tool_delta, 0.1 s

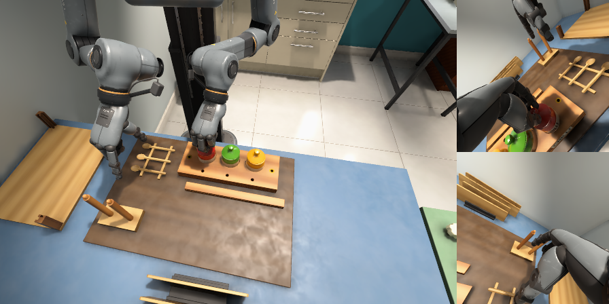R -249 453 292, 2 100 0, -40 1 -92, 68, tips 17 -11 122, 29 104 124, 6 44 75, -13 40 67. L -68 521 378, 2 100 -2, 38 1 93, 9, tips 17 -33 124, 25 -60 124, 6 -57 125, -14 -43 56. Base. Camera 631, 0 83 55, 100 0 0

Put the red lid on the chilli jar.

R480495520502515501477t500517501i499485501m500500500r500500499 L501500500500500500500t500501500i500499500m500499500r500500500 B500500500
